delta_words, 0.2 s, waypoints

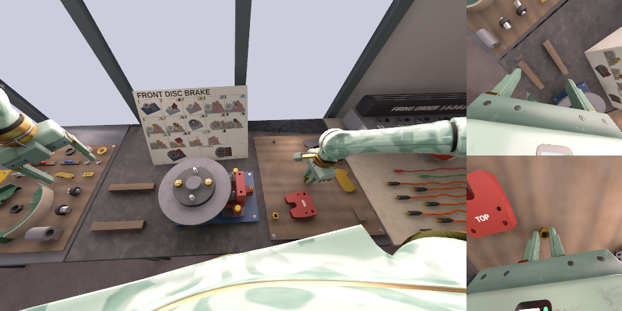R 298 552 289, -1 100 -1, -15 1 99, 20. L -438 355 220, 0 100 0, 72 0 69, 89. Base. Head -12 54. Camera 575, 0 81 59, 100 0 0

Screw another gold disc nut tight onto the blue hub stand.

R left 26 up 24 near 1 ccw 10 tipleft 1 close 20
